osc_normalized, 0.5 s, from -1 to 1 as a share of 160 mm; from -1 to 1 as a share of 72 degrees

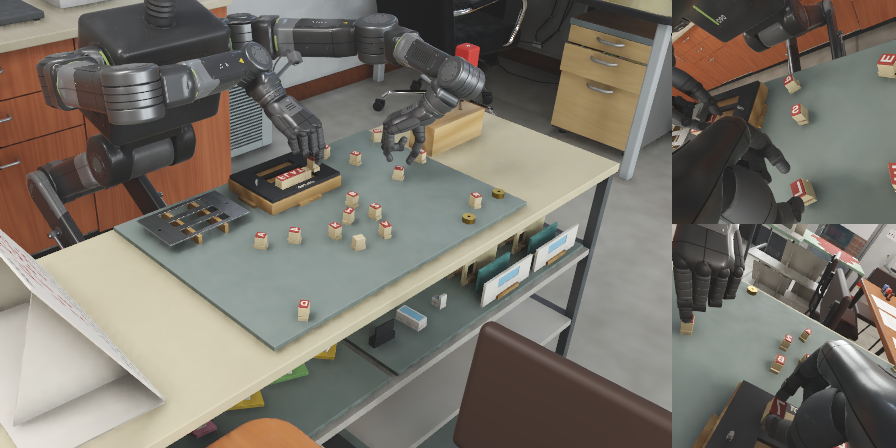R 477 93 82, 14 21 -97, 99 0 14, 6, tips 16 32 124, 16 60 126, 7 45 63, -10 43 56, -22 42 51. L 566 263 62, 0 0 -100, 84 54 -1, 15, tips 15 -26 124, 15 -68 125, 6 -43 74, -10 -40 66, -21 -39 59. Base. Camera 1498 -897 793, -59 62 -52, 70 71 4

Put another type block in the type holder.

[-0.003, -0.029, -0.008, -0.002, -0.003, -0.011, 1.00, 0.000, 0.000, 0.000, 0.000, 0.000, 0.000, 0.000, 0.000, 0.000, 0.000, 0.000, 0.000, 0.000, 0.000, 0.000, 0.000, 0.000, 0.000, 0.000, 0.000, 0.000, 0.71, 0.000, 0.000, 0.000, 0.000, 0.000, 0.000, 0.000, 0.000, 0.000, 0.000, 0.000, 0.000, 0.000, 0.000, 0.000, 0.000, 0.000, 0.000]
